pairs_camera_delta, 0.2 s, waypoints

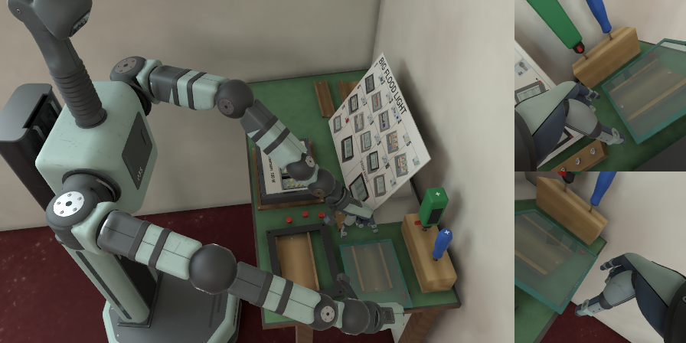R 293 336 1051, 6 40 91, 99 -10 -2, 53, tips 12 -5 104, 12 83 105, 5 37 63, -9 34 55. L 273 164 1196, 11 82 56, -99 14 -1, 53, tips 13 5 104, 12 -83 106, 5 -37 63, -8 -34 56. Base. Camera 1869, -8 -63 -77

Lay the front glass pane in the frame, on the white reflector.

R: position x=+0 y=-1 z=+1 grip=-1 thumb thumb_x=+0 thumb_y=+1 thumb_z=+0 index index_x=+0 index_y=-1 index_z=+0 middle middle_x=+0 middle_y=+0 middle_z=+0 ring ring_x=+0 ring_y=+0 ring_z=+0 | L: position x=+0 y=-1 z=+0 grip=+1 thumb thumb_x=+0 thumb_y=+0 thumb_z=+0 index index_x=+0 index_y=+0 index_z=+0 middle middle_x=+0 middle_y=+0 middle_z=+0 ring ring_x=+0 ring_y=+0 ring_z=+0 | base forward=+0 left=+0 turn_left=+0.0
